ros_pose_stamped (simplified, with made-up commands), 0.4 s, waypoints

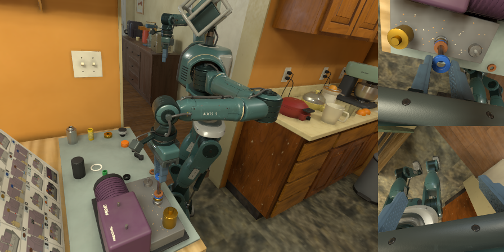R 252 -243 346, 0 0 -100, 0 -100 0, 110. L 179 591 176, 0 0 -100, 50 -87 0, 26. Base. Camera 157 1067 604, -8 -88 -47, -99 1 13
right_pose: {position: {x: 0.2517, y: -0.2435, z: 0.3455}, orientation: {x: 1.000, y: 0.001, z: 0.002, w: 0.001}}
right_gripper: {position: 0.1100}
left_pose: {position: {x: 0.1794, y: 0.5914, z: 0.1763}, orientation: {x: 0.966, y: 0.258, z: 0.000, w: 0.001}}
left_gripper: {position: 0.0264}
base: {forward: 0.0000, left: 0.0000, turn_left: 0.000}

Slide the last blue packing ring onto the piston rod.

right_pose: {position: {x: 0.2519, y: -0.2434, z: 0.3457}, orientation: {x: 1.000, y: 0.000, z: 0.000, w: 0.000}}
left_pose: {position: {x: 0.1794, y: 0.5913, z: 0.1536}, orientation: {x: 0.966, y: 0.258, z: 0.001, w: 0.000}}
left_gripper: {position: 0.0220}
